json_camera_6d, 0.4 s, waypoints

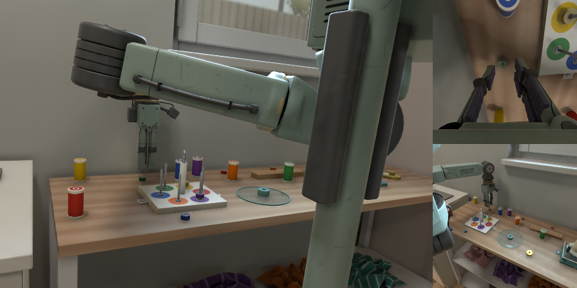R -188 41 897, -8 98 18, 38 19 -90, 34. Base. Camera 280, 9 -98 -18
{"arm": {"position": [-0.188, 0.041, 0.897], "rotation": [0.920, 0.001, 0.392, 0.384, 0.193, -0.903], "gripper": 0.034}, "base": [0.000, 0.000, 0.000]}

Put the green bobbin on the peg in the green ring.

{"arm": {"position": [-0.196, 0.079, 0.909], "rotation": [0.920, 0.006, 0.392, 0.383, 0.202, -0.902], "gripper": 0.034}, "base": [0.000, 0.000, 0.000]}
